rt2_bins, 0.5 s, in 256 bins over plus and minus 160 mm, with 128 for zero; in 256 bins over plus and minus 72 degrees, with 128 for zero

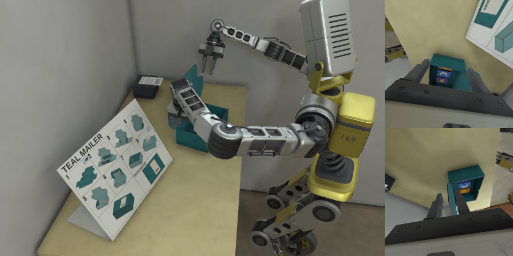R 581 -189 198, 0 50 -87, -100 -3 -1, 30. L 490 201 165, 1 -23 -97, 100 3 0, 91. Base. Camera 23 1106 960, 35 -71 -62, -90 -44 0

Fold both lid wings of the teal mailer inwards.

0 128 128 128 128 128 128 185 187 142 151 117 129 128 44 128 128 128
